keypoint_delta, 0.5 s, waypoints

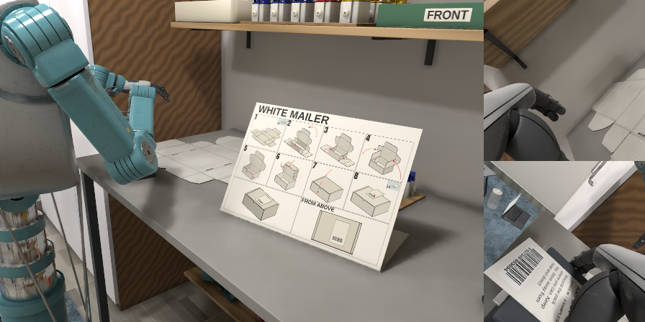R -340 402 1187, 0 100 0, -50 0 87, 96, tips 15 -18 119, 21 114 120, 4 112 123. L -317 306 1453, 44 86 23, -77 50 -40, 95, tips 15 8 124, 21 -102 125, 4 -102 126. Base. Camera 1269, 1 33 94, 100 -2 0

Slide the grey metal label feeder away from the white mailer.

R533502452499500500500499500t501526505i499473507m500485502 L501500499503497502496502498t500500500i500501500m500500500
